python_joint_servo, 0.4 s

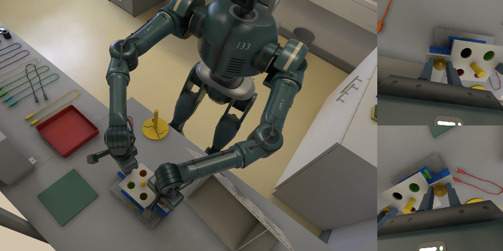R joints 85 7 -90 49 -93 87 61, 595 -62 128, -1 1 -100, -33 -94 -1, 31. L joints 84 12 -85 49 84 -88 -155, 610 110 130, 0 -2 -100, -19 -98 2, 31. Torso joints 404. Base. Camera 816 209 941, -52 -20 -83, -54 83 14
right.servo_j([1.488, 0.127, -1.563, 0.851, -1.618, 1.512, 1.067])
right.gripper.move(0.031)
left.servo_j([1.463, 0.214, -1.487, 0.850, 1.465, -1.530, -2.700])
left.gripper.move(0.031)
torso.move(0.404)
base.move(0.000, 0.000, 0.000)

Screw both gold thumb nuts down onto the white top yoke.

right.servo_j([1.491, 0.124, -1.573, 0.847, -1.611, 1.512, 0.108])
right.gripper.move(0.046)
left.servo_j([1.459, 0.220, -1.483, 0.859, 1.465, -1.523, -1.751])
left.gripper.move(0.046)
